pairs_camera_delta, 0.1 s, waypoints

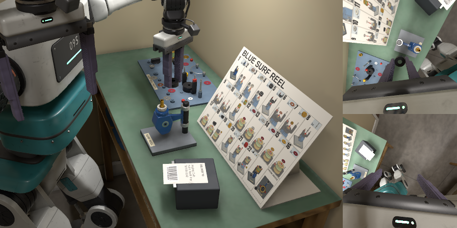R -204 -27 660, -1 82 57, -78 35 -52, 128. L 5 -106 1171, -1 82 57, -66 43 -62, 37. Base. Camera 757, 1 -83 -56

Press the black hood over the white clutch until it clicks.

R: position x=+1 y=+0 z=+0 rotation rx=-0.1 ry=-0.2 rz=+0.0 | L: position x=-23 y=+19 z=-34 rotation rx=-0.7 ry=+1.5 rz=+1.3 grip=-10 | base forward=+0 left=+0 turn_left=+0.0
